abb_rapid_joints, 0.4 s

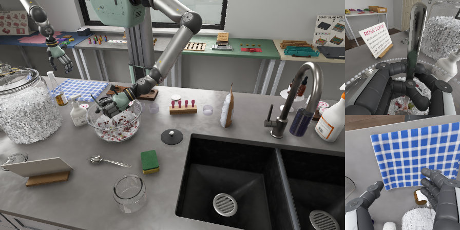R joints 100 52 -119 127 -69 -8 60, 398 -242 1057, 0 0 -100, -22 98 0, 78, tips 0 -50 145, 23 46 147, 0 46 147, -23 47 147. L joints 58 67 -102 92 21 8 163, 643 302 1054, 78 -54 -33, -57 -82 0, 0, tips 0 24 139, 23 24 114, 0 21 79, -23 28 108. Torso joints 930. Base. Camera 1113 936 1597, -69 -38 -62, -47 88 -3
T_ROB_R: MoveAbsJ [99.9,51.5,-118.8,126.9,-69.2,-7.7,59.6], vmax, fine, tool0;
T_ROB_R: g_MoveTo 78.2;
T_ROB_R: Set_thumb [0.0,-49.5,144.7];
T_ROB_R: Set_index [23.0,46.3,146.9];
T_ROB_R: Set_middle [0.0,46.4,146.6];
T_ROB_R: Set_ring [-23.0,46.5,146.9];
T_ROB_L: MoveAbsJ [57.6,67.2,-102.5,91.7,20.7,8.4,162.8], vmax, fine, tool0;
T_ROB_L: g_MoveTo 0.0;
T_ROB_L: Set_thumb [0.0,23.9,138.6];
T_ROB_L: Set_index [23.0,24.2,114.4];
T_ROB_L: Set_middle [0.0,21.5,79.5];
T_ROB_L: Set_ring [-23.0,27.5,107.6];
Set_torso [929.9];
Set_base [0.0,0.0,0.0];

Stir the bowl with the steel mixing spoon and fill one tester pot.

T_ROB_R: g_MoveTo 78.4;
T_ROB_R: Set_thumb [0.0,-49.1,144.7];
T_ROB_R: Set_index [23.0,46.0,146.8];
T_ROB_R: Set_middle [0.0,46.8,146.6];
T_ROB_R: Set_ring [-23.0,46.2,146.7];
T_ROB_L: MoveAbsJ [57.6,67.3,-102.5,91.8,20.5,8.4,162.8], vmax, fine, tool0;
T_ROB_L: Set_thumb [0.0,24.4,138.8];
T_ROB_L: Set_index [23.0,28.4,106.8];
T_ROB_L: Set_middle [0.0,18.9,92.2];
T_ROB_L: Set_ring [-23.0,31.6,98.8];
Set_base [0.2,-0.1,0.0];
